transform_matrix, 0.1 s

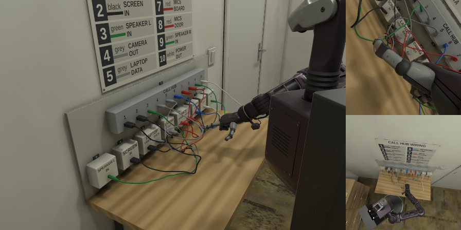R 445 53 921, 28 9 -95, 43 88 21, 30, tips 97 34 43, 22 120 82, 5 34 54, -8 32 50, -18 32 46. Base. Camera -424 430 1422, 90 -18 -40, -21 -98 -5
matrix: -0.857 0.431 0.284 0.445 0.472 0.877 0.092 0.053 -0.209 0.213 -0.955 0.921; gripper: 0.030; thumb: 0.097 0.034 0.043; index: 0.022 0.120 0.082; middle: 0.005 0.034 0.054; ring: -0.008 0.032 0.050; little: -0.018 0.032 0.046
base: 0.000 0.000 0.000

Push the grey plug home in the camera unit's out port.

matrix: -0.860 0.422 0.287 0.447 0.466 0.879 0.102 0.057 -0.209 0.222 -0.952 0.921; middle: 0.005 0.034 0.055
